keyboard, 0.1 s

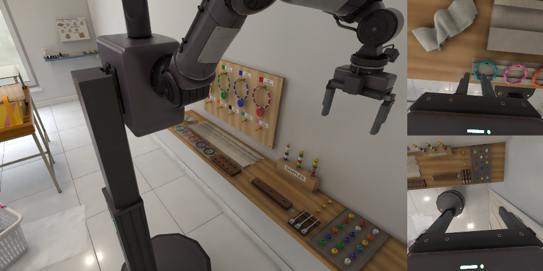R 353 271 517, 0 100 0, 57 0 -82, 110. L -192 739 1431, 0 100 0, 57 0 -82, 26. Base. Camera 793, -1 51 86, 100 2 0

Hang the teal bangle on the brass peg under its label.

L> f2
